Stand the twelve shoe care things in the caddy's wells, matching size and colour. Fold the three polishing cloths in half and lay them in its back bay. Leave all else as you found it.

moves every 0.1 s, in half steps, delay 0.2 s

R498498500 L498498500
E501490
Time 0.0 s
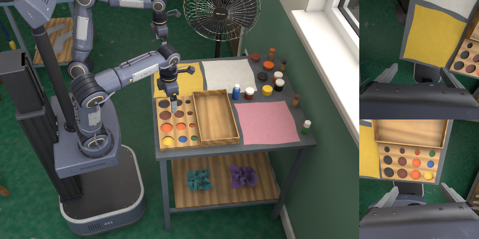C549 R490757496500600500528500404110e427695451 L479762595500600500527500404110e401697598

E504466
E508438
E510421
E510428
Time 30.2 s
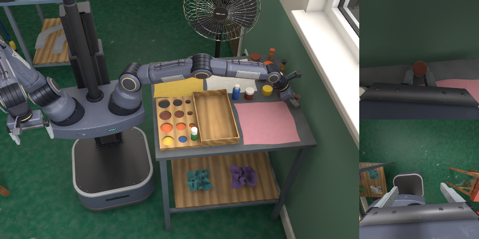C549 R366756449500600500403500478110e324695515 L640802535564576495492500400023e524746538

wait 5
L494480503
L488460504
L480434501
L470424500
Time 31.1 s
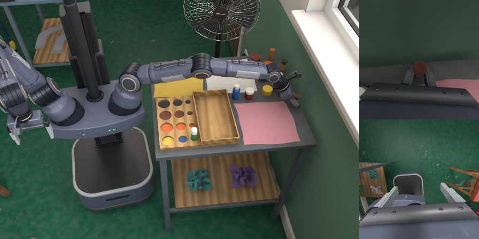C549 R366756449500600500403500478110e324695515 L639801536564577495492500400023e524745538

L449428498500496500500
L427442495500494500500
L410464491500492500500
L404484492500490500500
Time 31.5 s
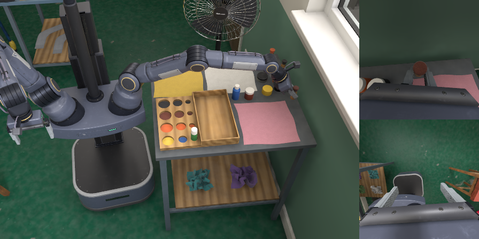C549 R366756449500600500403500478110e324695515 L633787535564576496493500400023e517732537

L404496490500488502500
L402496489500488502500
L404494490500488502500
L402494490500488500500
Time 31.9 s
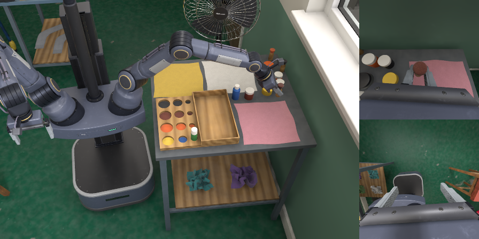C549 R366756449500600500403500478110e324695515 L613782533565576500500500400023e501713534

L404496490500488500500
L406496488500488500500
L410494489500490500500
L410494489500490502500
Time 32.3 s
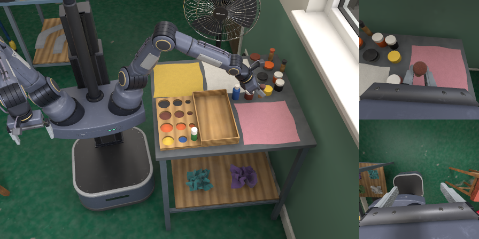C549 R366756449500600500403500478110e324695515 L593782531564576505508500400023e485702533

L408494490500488502500
L406494488502488500500
L406492488502488500500
L404490490500488500500
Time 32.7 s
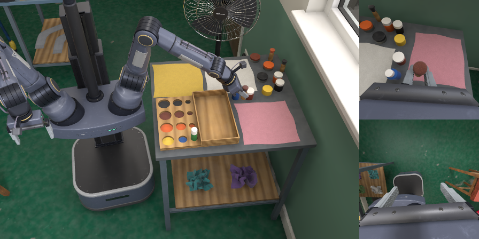C549 R366756449500600500403500478110e324695515 L573781529563577510516500401023e469696531

L404490490500488500500
L404490488500488498500
L401490487502488498500
L402492488502488500500
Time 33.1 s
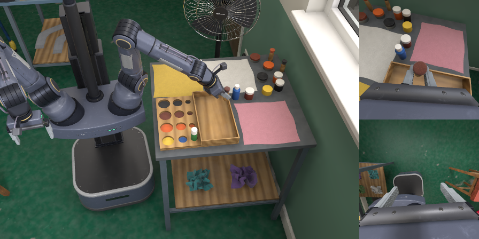C549 R366756449500600500403500478110e324695515 L550780527562577516525500403023e443695523

L406492490500488502500
L406494490500488500500
L410506489500490500500
L420526488500492500500
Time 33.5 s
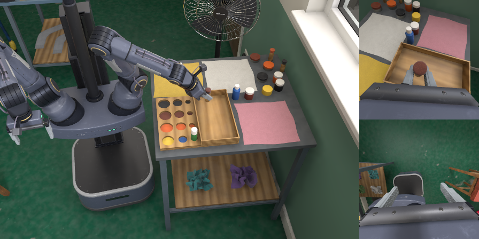C549 R366756449500600500403500478110e324695515 L531779525561577521532500405023e426699521

L447548493500494500500
L478564499
L496562501
L500546500
